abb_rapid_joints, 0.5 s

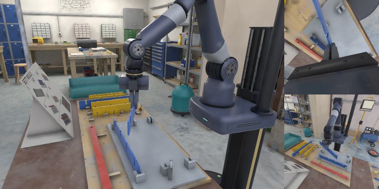R joints -8 34 91 0 55 -62, 495 57 144, 0 0 -100, -94 35 0, 4. Torso joints 531. Base. Camera 664 752 434, -26 -91 -32, -96 28 1
MoveAbsJ [-7.6,34.1,90.9,-0.3,54.8,-61.7], vmax, fine, tool0;
g_MoveTo 4.2;
Set_torso [531.4];
Set_base [0.0,0.0,0.0];

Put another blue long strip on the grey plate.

MoveAbsJ [-18.8,34.5,90.9,-0.4,54.2,-71.4], vmax, fine, tool0;
g_MoveTo 0.2;
Set_base [-0.1,0.1,0.0];
